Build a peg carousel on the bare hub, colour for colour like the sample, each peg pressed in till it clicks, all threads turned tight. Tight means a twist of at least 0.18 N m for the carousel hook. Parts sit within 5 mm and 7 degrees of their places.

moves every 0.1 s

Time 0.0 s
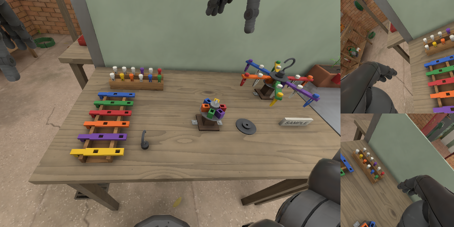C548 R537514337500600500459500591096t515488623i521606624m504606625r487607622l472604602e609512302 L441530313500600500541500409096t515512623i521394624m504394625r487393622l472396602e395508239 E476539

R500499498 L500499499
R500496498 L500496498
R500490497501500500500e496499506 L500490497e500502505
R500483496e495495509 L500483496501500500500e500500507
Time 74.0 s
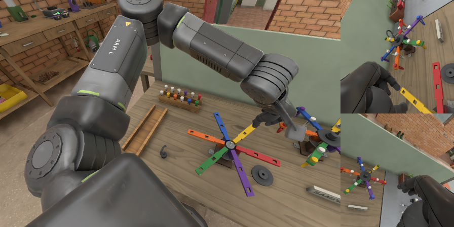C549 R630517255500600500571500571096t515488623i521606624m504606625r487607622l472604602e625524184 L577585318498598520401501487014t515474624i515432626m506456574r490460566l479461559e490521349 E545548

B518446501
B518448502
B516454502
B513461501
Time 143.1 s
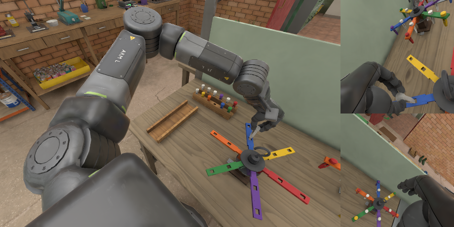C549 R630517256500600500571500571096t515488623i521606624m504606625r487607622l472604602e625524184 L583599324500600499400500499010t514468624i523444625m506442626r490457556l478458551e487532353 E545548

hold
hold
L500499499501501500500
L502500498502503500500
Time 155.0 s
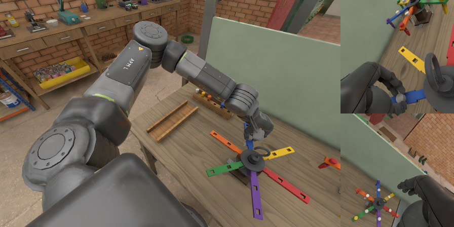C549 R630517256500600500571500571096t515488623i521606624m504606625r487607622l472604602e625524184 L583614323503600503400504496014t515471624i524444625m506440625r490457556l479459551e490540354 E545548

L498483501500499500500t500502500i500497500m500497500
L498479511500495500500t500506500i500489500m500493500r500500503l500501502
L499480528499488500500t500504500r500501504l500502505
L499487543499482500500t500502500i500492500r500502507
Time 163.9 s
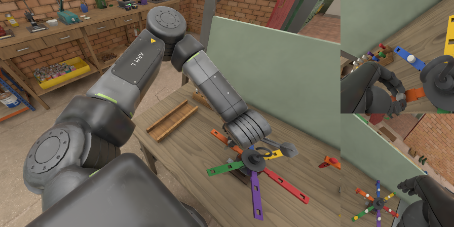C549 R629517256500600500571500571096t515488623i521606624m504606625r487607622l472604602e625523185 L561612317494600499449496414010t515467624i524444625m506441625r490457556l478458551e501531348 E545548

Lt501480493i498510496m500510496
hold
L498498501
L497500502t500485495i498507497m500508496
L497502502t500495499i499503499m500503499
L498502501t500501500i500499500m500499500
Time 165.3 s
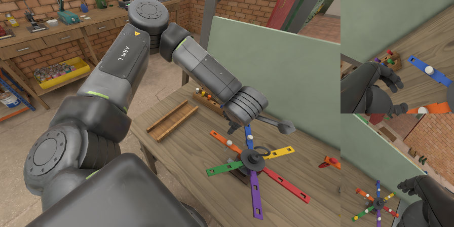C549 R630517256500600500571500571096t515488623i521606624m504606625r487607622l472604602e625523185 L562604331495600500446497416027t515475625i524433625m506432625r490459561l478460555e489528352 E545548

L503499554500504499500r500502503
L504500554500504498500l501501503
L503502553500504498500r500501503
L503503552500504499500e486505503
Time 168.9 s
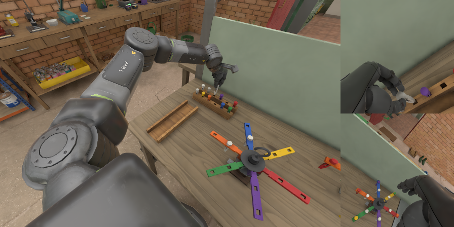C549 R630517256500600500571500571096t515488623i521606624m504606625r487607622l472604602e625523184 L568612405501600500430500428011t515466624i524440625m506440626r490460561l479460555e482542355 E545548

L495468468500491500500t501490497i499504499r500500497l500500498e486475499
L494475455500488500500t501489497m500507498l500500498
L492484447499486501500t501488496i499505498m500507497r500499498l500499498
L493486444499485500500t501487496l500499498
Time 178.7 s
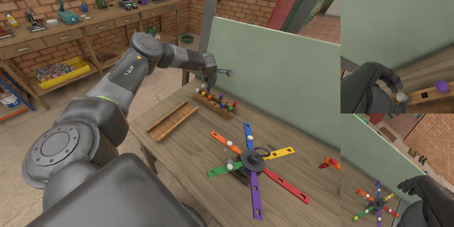C549 R630517256500600500571500571096t515488623i521606624m504606625r487607622l472604602e625524184 L561625413500600500451500413022t515472624i524434625m507434625r490460566l479461560e485547355 E545548

Lt500495500i500504500m500504500
Lt499496500i500504500m500504500
Lt499496500i500504500m500504500
Lt499500500i500504500m499500500
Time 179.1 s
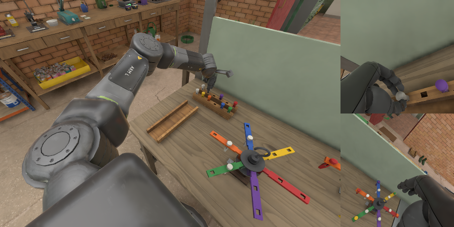C549 R630517256500600500571500571096t515488623i521606624m504606625r487607622l472604602e625524184 L561625413500600500451500413014t515468625i524439625m507439625r490460566l479461560e485548355 E545548

Li500504500
L499497500i500503500m500499500
L499489500t501492498i499501499m500503499
L499478499t502489497i499501499m500504499r500500497l501500498
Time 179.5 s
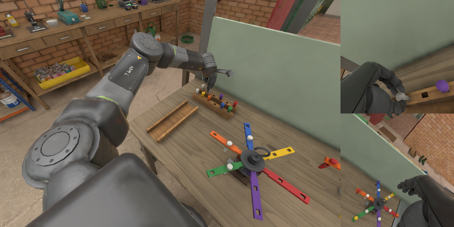C549 R630517256500600500571500571096t515488623i521606624m504606625r487607622l472604602e625524184 L561624413500600500451500413013t514468625i524441625m506438625r490460566l479461560e484547355 E545548

L499466498t501492498l501500497
L500458496500499500500t501493498i499504499m500504499r500500497
L501458484500494500500t501492498m500505498r500500497l501500497e494471497
L501463471500487500500t501491498i499505499r500500497
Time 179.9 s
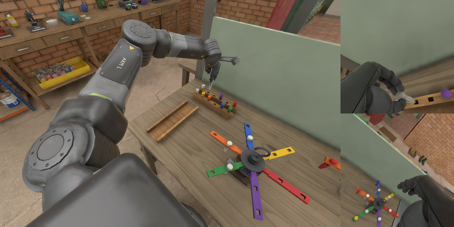C549 R630517256500600500571500571096t515488623i521606624m504606625r487607622l472604602e625524184 L561608410500600500455500411011t515466624i523440625m506439625r490460562l479461556e481537355 E545548

L503470458500482500500i500505498m500505498r500500497l500500498
L503475450500478500500t501489497i499506498r500500497l500500498
L503478447500476500500t501488496m500506498l500500498
L504479446500476501500t501487496r500499498l500499498
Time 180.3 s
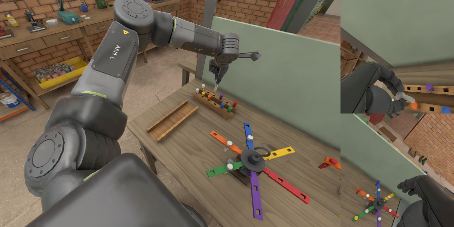C549 R630517256500600500571500571096t515488623i521606624m504606625r487607622l472604602e625524184 L563596391501600500484501401011t515466624i523441625m506439625r491460559l479461553e482526352 E545548

L504480446499476501500
L504480445499475500500i499506498m499507497r499499498l500499499
L503482445499475500500r499499499l500499499
L503482443499475501500
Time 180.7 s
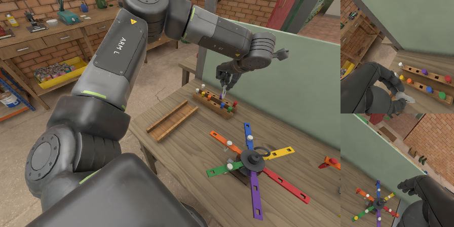C549 R630517256500600500571500571096t515488623i521606624m504606625r487607622l472604602e625524184 L564588368501600500520500402011t515465624i523440625m506439625r490459557l479460552e492518347 E545548

L503483445499475501500e533485480
L504483444499475501500t500488496r500499499l500499499
L504483444499475501500
L504483444499475500500e531483471
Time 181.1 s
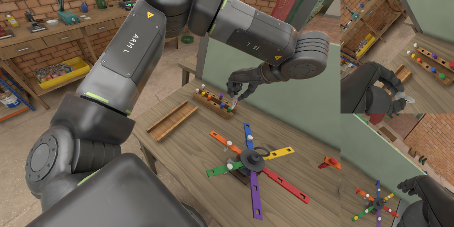C549 R630517256500600500571500571096t515488623i521606624m504606625r487607622l472604602e625524184 L566581344500600501554500416010t515465624i523441625m506439625r490458556l478458551e505513339 E545548

L503484444500475500500e529482468
L503484444500475500500e527489471
L503486444499475500500e526495474
L503489444498475500500e524497475
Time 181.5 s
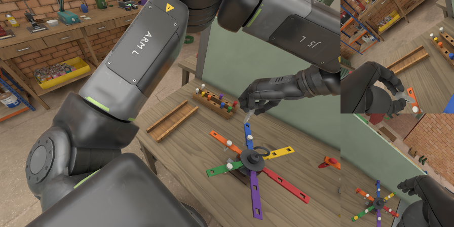C549 R630517256500600500571500571096t515488623i521606624m504606625r487607622l472604602e625524185 L568574321500600502581501441010t515465624i523441625m506439625r490458556l478458551e517507326 E545548

L503493443498474500500e524505479
L504495442499474500500e524517487
L504498442499474500500e525525491
L503501444499474500500e524526491
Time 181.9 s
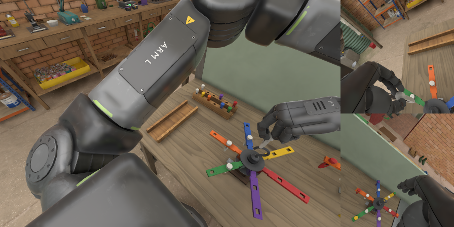C549 R630517256500600500571500571096t515488623i521606624m504606625r487607622l472604602e625523185 L570572297500600501597500475010t515465624i523441625m506439625r490458556l478458551e526512320 E545548

L502506453499478500500e520526493
L501509464499484500500e516525496
L500515478498490500500e511521499
L499520489499495500500t500493498i500504499m501505498r500499500e507516500
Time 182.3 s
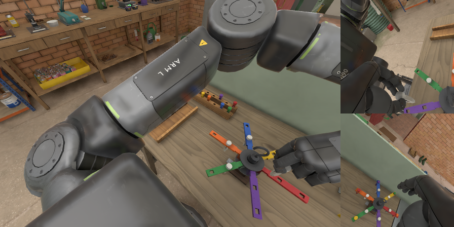C549 R629517256500600500571500571096t515488623i521606624m504606625r487607622l472604602e625524185 L571576281500600501600500499010t515465624i523441625m506439625r490458556l478458551e533521318 E545548

L498522496e505519503
L499522499t500492498m500505498e505524505
L499522500
L498522500
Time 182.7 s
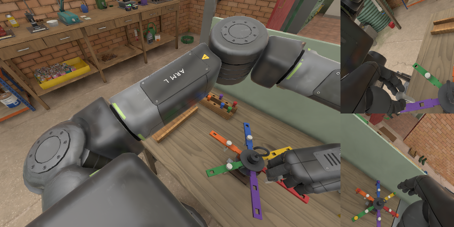C549 R629517256500600500571500571096t515488623i521606624m504606625r487607622l472604602e625524185 L571587280499600501600501501011t515466625i524441625m506439625r490457556l478458551e535530320 E545548

L498522500
L499522500e502519503
Re500501498 L499520500e503524504
L498517500e502519502
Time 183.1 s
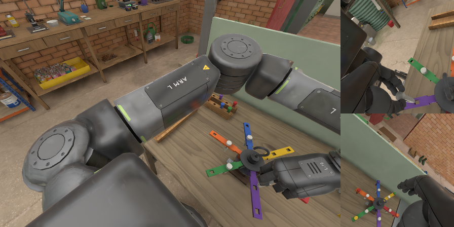C549 R629517256500600500571500571096t515488623i521606624m504606625r487607622l472604602e625523185 L571596280499600501600501501011t515466625i524441625m506439625r490457556l478458551e536538321 E545548

L498510500
hold
hold
hold
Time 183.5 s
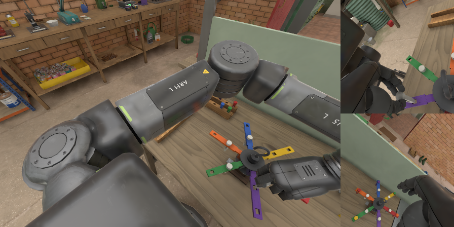C549 R629517256500600500571500571096t515488623i521606624m504606625r487607622l472604602e625523185 L571599280499600501600501501011t515466625i524441625m506439625r490457556l478458551e536540321 E545548

Lt501490497m500506498
Lt501487496i499506498m500507497
hold
Lt501486496i498507498m500508497
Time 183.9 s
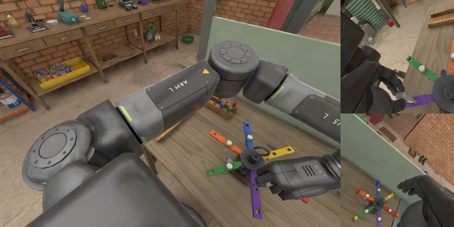C549 R629517256500600500571500571096t515488623i521606624m504606625r487607622l472604602e625523185 L571599280499600501600501501010t515466624i524441625m506439625r490457556l478458551e536540321 E545548

Li498506498
hold
hold
L499499501499498500500
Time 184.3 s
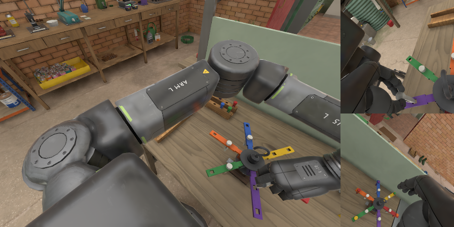C549 R629517256500600500571500571096t515488623i521606624m504606625r487607622l472604602e625523185 L571599280499600501600501501010t515466625i523442625m507439625r490457556l478458551e536540321 E545548

L499500501499496501500
L498503501499497501500
L498507500
L498513500
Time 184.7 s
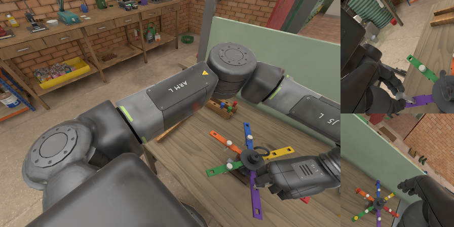C549 R629517256500600500571500571096t515488623i521606624m504606625r487607622l472604602e625523185 L571601280498600499600502505010t515466625i523442625m507439625r490457556l478458551e536541322 E545548

L499517500e500517501
L499518500500499499500e501523501
L499518500e501520500
L499519500500499500500
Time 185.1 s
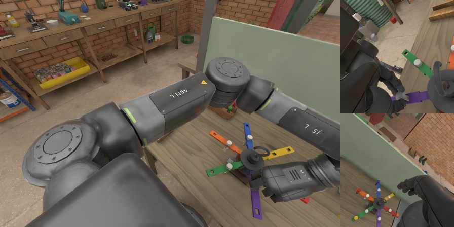C549 R629517256500600500571500571096t515488623i521606624m504606625r487607622l472604602e625523185 L571610280499600499600501506010t515466625i523442625m507439625r490457556l478458551e536549322 E545548

L499518499500498500500
L499516498502499499500
L498514498503500499500e502512496
L498512498503500499500e502514496
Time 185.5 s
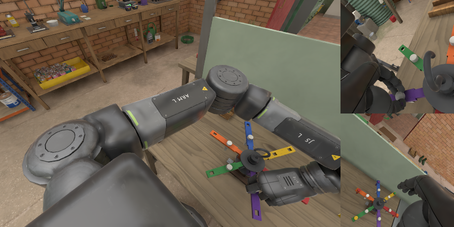C549 R629517256500600500571500571096t515488623i521606624m504606625r487607622l472604602e625523185 L571616280499600502600501507010t515466625i523442625m507440625r490457556l478458551e537554321 E545548

L499511499503500499500t502484495i499507498m499509496e500513497
L499511499502500499500t502481493i499507497
Lt503478492i499508497m499509497
hold
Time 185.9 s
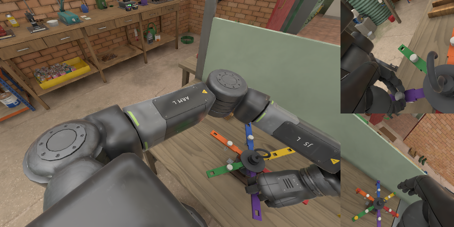C549 R630517256500600500571500571096t515488623i521606624m504606625r487607622l472604602e625524185 L571616280500600505600500507010t515466624i524443624m506440624r490457556l478458551e537556321 E545548

L500509500
L500501502497500500500
L500493503495500501500
L500490504496499501500
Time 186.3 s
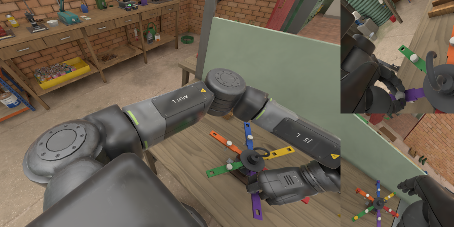C549 R630517256500600500571500571096t515488623i521606624m504606625r487607622l472604602e625524185 L571615280499600500600501507009t515465624i524442625m506439625r490457556l478458551e536556322 E545548

L499489503t502483494i498508497
L498492501t501486495i498506498m500508497
Lt501485495i498507498
Lt501483494i498508497m500508497
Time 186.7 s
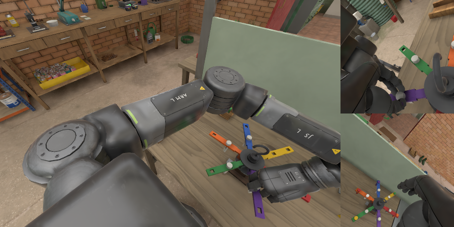C549 R629517256500600500571500571096t515488623i521606624m504606625r487607622l472604602e625523184 L571613281499600499600501507010t515465624i524441625m506440625r490457556l478458551e536555322 E545548

Lt501481493i498509497m499509496
Lt501480493m499510496
L498499498
L498501497t501485495i498507497m500507497
L498502497t500495498i499502499m500502499
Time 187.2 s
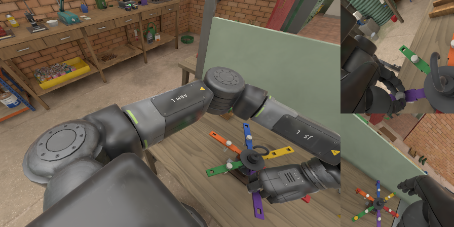C549 R629517256500600500571500571096t515488623i521606624m504606625r487607622l472604602e625523184 L571614280499600499600501507010t515466625i524441625m506440625r490457556l478458551e536555322 E545548

L499502498t500501500i500499500m500499500
L499500499t500501500i500499500m500499500
L498496500t500501500i500498500m500498500
L498488500t500502500i500497500m500498500
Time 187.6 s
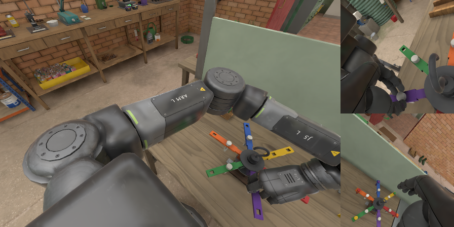C549 R629517256500600500571500571096t515488623i521606624m504606625r487607622l472604602e625523185 L571613280499600499600501507015t515468625i524439625m506438625r490457556l478458551e536556322 E545548

L499480500t500506500i500494500m500494500r500501501l500501501
L499469500t500506500i500494500r500500503
L498460501r500501504l500501504e501474500
L498456502500501500500i500498500r500502507l501501503e500466499
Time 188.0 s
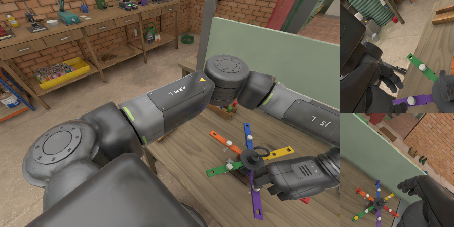C549 R629517256500600500571500571096t515488623i521606624m504606625r487607622l472604602e625523185 L571599280499600499600501507026t515474625i524433625m506432625r490458560l478460553e535548323 E545548

L497458506500503500500l501501506e497466500
L494469521500510500500r500501504e492466504
L491481538500518500500r500500502l500501504e484463510
L488489549500523500500r500500502l500500502e480468514
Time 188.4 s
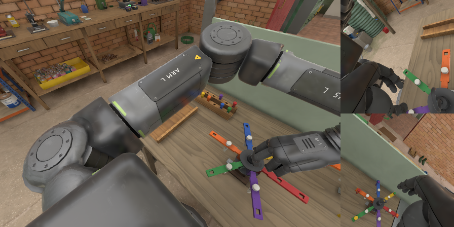C549 R629518256500600500571500571096t515488623i521606624m504606625r487607622l472604602e625523185 L569588292499600500599501488027t515474625i524432625m506432625r490460565l478461559e531532325 E545548

L487494552500524500500e478471514
L488498552500525500500e477469511
L488500552500525500500e475468509
L488503551500525500500e474476511
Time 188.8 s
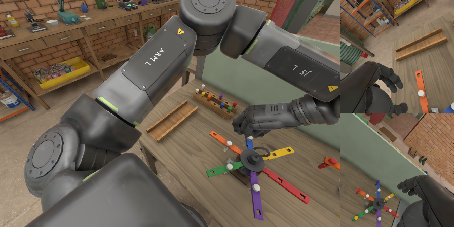C549 R630517256500600500571500571096t515488623i521606624m504606625r487607622l472604602e625523184 L564587315499600499588500453027t515474625i524432625m506432625r490460566l478461559e521519331 E545548

L488505552500525500500e473488516
L488509552500525500500e472490516
L488511552500525499500e471490515
L488511551500525499500e470496517
